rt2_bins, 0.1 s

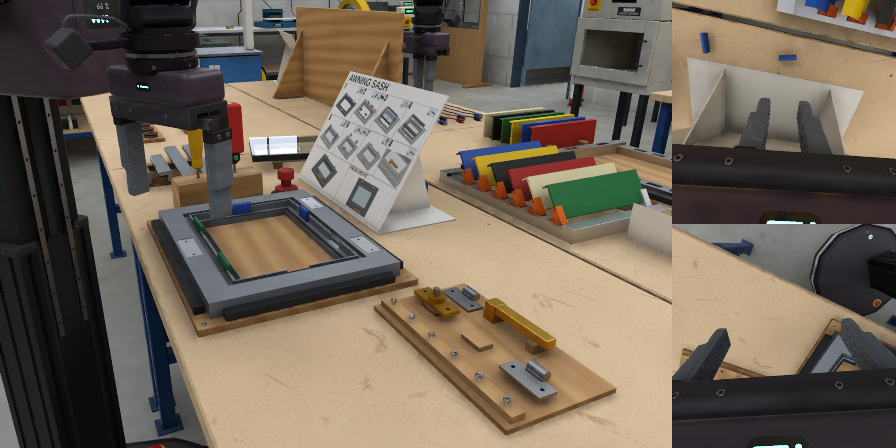R 376 -242 267, 0 0 -100, -96 26 0, 110. L 443 639 248, 0 -1 -100, 78 -63 0, 26. Base. Camera 706 -700 452, -31 87 -37, 94 33 0

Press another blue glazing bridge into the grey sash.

0 128 128 128 128 128 128 0 128 128 124 128 128 127 194 128 128 128
